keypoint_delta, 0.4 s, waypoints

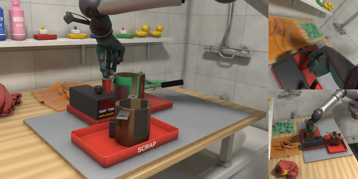R -85 169 830, 0 100 -1, 37 0 93, 22, tips 13 27 124, 23 64 125, 6 64 125, -10 43 56, -22 42 51. Camera 324, 1 26 96, 100 -4 0

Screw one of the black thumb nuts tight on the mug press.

R499500499507501486493501516t502492500i500508500m500508500r500499503l500500501
